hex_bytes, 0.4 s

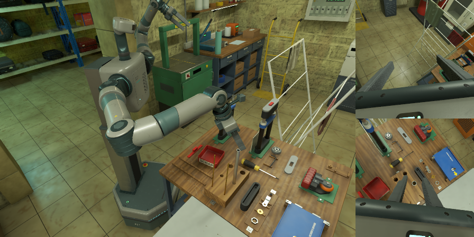R 223 583 658, 44 90 4, 9 0 -100, 44. L 37 282 1616, 75 66 -3, 26 -34 -90, 128. Base. Camera 1709, -4 56 83, 100 7 0

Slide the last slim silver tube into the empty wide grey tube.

7238039CB800800800A8B800800800800800800000800800800
